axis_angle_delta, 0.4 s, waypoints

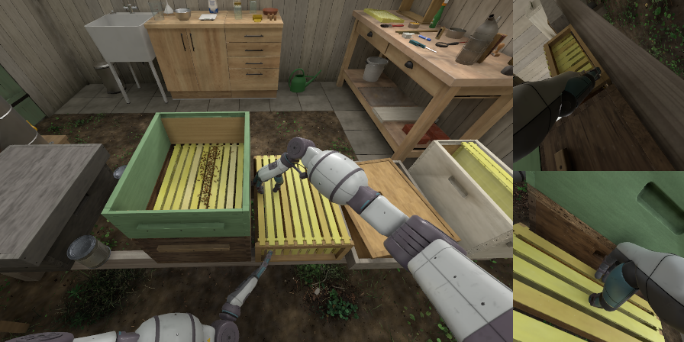R 740 -53 683, 0 0 -100, -2 100 0, 39, tips 22 28 153, 30 86 155, 6 87 155. L 479 73 552, 94 33 -3, -33 94 7, 35, tips 72 -128 92, 37 -177 120, 6 -190 125. Base. Head 0 49. Camera 201 0 1420, 66 0 -75, 0 -100 0

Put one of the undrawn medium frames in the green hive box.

right position: -0.2 -0.1 -1.5; rotation: 0.20 0.98 0.07 0.1; gripper: 3.7; thumb: -0.1 0.2 0.0; index: 0.0 0.1 0.0; middle: 0.0 0.0 0.0
left position: 1.8 0.4 -0.1; rotation: -0.38 0.86 -0.33 0.2; middle: 0.0 0.0 0.0
base: 0.0 0.0 0.0
